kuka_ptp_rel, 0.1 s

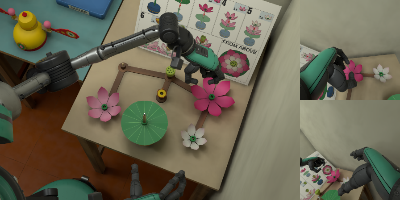R joints 18 14 -41 136 -9 -67 90, 439 63 298, 41 79 -46, 91 -37 18, 96, tips 15 -12 123, 21 106 124, 4 106 125, -13 107 122, -28 104 102. L joints 49 36 -12 75 59 -80 -1, 615 310 205, -6 -31 -95, -98 19 0, 14, tips 17 -26 106, 17 -68 107, 6 -44 74, -10 -40 66, -21 -39 59. Torso joints 298. Base. Camera 378 -141 1343, 7 35 -93, 99 -17 1

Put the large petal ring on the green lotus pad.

L: PTP_REL {A1 1.13, A2 -1.56, A3 -0.76, A4 -4.98, A5 -1.26, A6 3.07, A7 -1.51}
L: GRIP(14.1)
